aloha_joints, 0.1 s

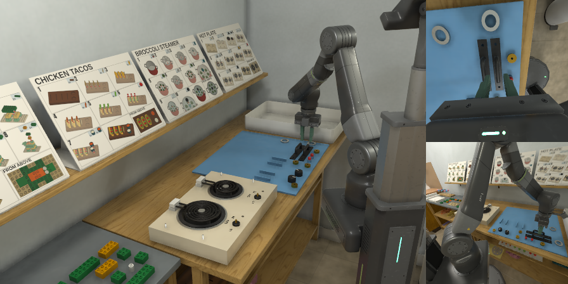R joints -20 38 91 0 50 50, 528 99 90, 0 0 -100, -51 -86 0, 29. Torso joints 454. Base. Camera -1192 588 830, 92 -3 -39, -4 -100 -3
[-0.344, 0.668, 1.597, 0.000, 0.872, 0.875, 0.26, 0.454, 0.000, 0.000, 0.000]

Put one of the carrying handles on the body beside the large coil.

[-0.344, 0.682, 1.605, 0.000, 0.849, 0.874, 0.26, 0.454, 0.000, 0.000, 0.000]
